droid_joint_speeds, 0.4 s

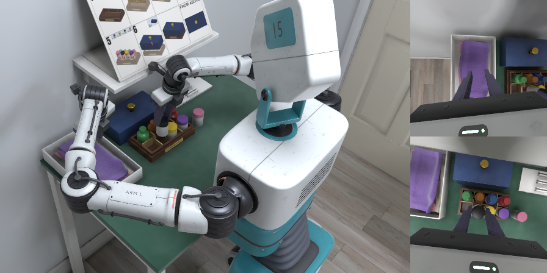R joints 78 23 -73 96 -114 99 -110, 523 -80 135, 26 -1 -97, -5 -100 0, 39. L joints 87 34 -83 85 78 -79 -122, 602 150 141, 30 -12 -95, 10 -98 15, 37. Torso joints 328. Base. Camera -263 754 1194, 41 -58 -70, -76 -64 8

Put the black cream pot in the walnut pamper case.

[-0.03, 0.01, -0.02, 0.00, -0.03, -0.04, 0.00, 0.73, 0.00, 0.00, 0.00, 0.00, 0.00, 0.00, 0.00, 0.71, 0.000, 0.000, 0.000, 0.000]
